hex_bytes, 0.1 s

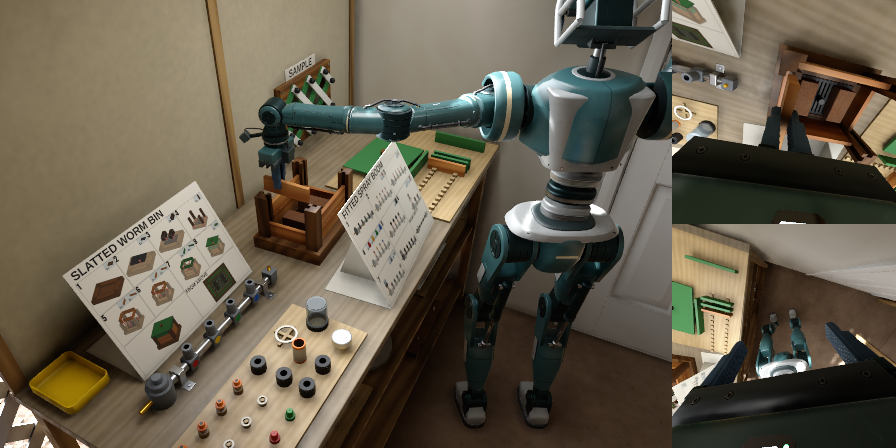R 745 503 1641, 0 100 0, 100 0 -1, 110. L -164 752 1213, 0 100 0, 43 0 90, 11. Base. Camera 1835, -1 59 80, 100 1 0

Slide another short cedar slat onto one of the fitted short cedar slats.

8008008008008008000007FD7FB825800800800FFF800800800
